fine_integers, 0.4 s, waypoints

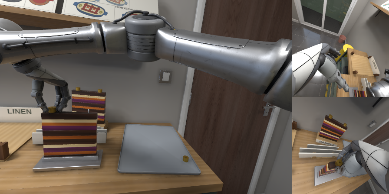R 742 -25 218, 0 0 -100, 30 -96 0, 20, tips 16 33 133, 26 71 135, 5 67 135, -11 65 131. L 574 228 371, 64 -49 -59, -36 -87 33, 104, tips 9 10 133, 25 -112 135, 7 -113 135, -11 -113 131. Base. Camera 195 89 386, 66 -72 -21, -72 -69 9
74228,-2491,21772,-31030,-4688,18,2027,1575,3283,13296,2558,7111,13521,522,6750,13496,-1131,6451,13131,57390,22818,37108,24321,-2769,10720,10370,877,988,13310,2491,-11247,13484,651,-11254,13532,-1136,-11326,13128,0,0,0

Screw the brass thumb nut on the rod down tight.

74232,-2350,21774,-28546,-13136,64,3422,1485,2758,13423,2461,7865,13523,739,7716,13482,-1131,7451,13131,57488,23008,37023,24319,-2763,10723,10370,877,986,13311,2493,-11249,13484,651,-11251,13532,-1136,-11326,13128,3,1,-1
